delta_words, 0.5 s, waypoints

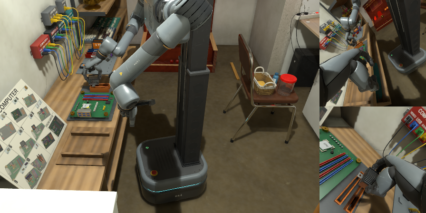R -385 792 1337, -2 100 0, -99 -2 -13, 49, tips 16 14 123, 27 80 125, 6 80 124, -14 43 56. L -121 715 862, 0 100 0, 22 0 -98, 16, tips 17 -24 108, 26 -69 109, 6 -44 75, -13 -40 66. Base. Camera 872, 0 60 80, 100 0 0

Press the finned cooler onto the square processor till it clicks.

R left 3 up 2 near 145 cw 7 close 15t506546483i498474494m500476492r500500500 L right 0 tipaway 0 open 1t500500500i500500500m500500500r500500500 B500500500
